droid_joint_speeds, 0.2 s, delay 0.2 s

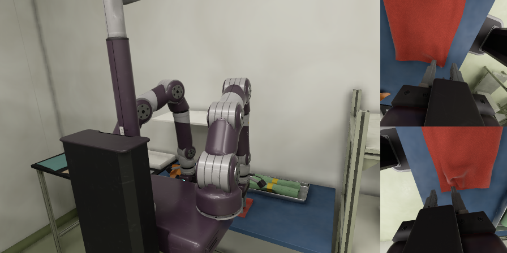R joints -8 37 21 117 5 4 -92, 368 -143 864, 1 1 -100, 100 8 1, 36. L joints -19 33 28 114 -4 5 -61, 346 93 864, 0 0 -100, -99 -11 -1, 37. Torso joints 751. Base. Camera -503 -461 1480, 82 51 -27, 51 -86 -6

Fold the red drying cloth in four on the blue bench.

[0.00, -0.07, -0.03, 0.03, -0.03, 0.07, 0.04, 0.61, 0.01, -0.08, -0.03, 0.04, 0.03, 0.06, -0.03, 0.61, 0.000, 0.000, 0.000, 0.00]
